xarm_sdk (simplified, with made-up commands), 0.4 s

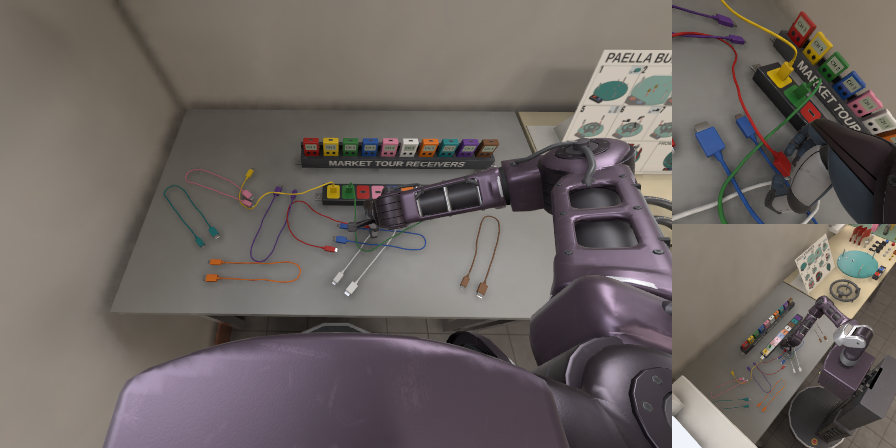R 424 -90 807, -18 -3 -98, 97 13 -19, 16, tips 14 19 90, 14 60 92, 6 36 63, -8 34 56, -18 33 50. Base. Head 0 63. Camera 114 -2 1431, 45 0 -89, 0 -100 0
arm.set_servo_cartesian([424.4, -89.8, 807.0, -169.3, 0.2, 97.7])
arm.set_gripper_position(172)
arm.move_thumb(14.1, 19.1, 90.3)
arm.move_index(13.9, 59.5, 91.5)
arm.move_middle(5.7, 36.5, 62.5)
arm.move_ring(-8.1, 33.7, 55.6)
arm.move_little(-17.9, 32.9, 50.2)
base.move(0.0, 0.0, 0.0)
head.move(0.0, 63.0)

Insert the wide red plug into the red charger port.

arm.set_servo_cartesian([424.1, -89.6, 806.6, -169.3, 0.2, 97.7])
arm.set_gripper_position(95)
arm.move_thumb(14.1, 24.1, 90.4)
arm.move_index(13.9, 54.5, 91.5)
arm.move_middle(5.7, 36.5, 62.6)
arm.move_ring(-8.1, 33.7, 55.7)
arm.move_little(-17.7, 32.9, 50.4)
head.move(0.1, 62.9)
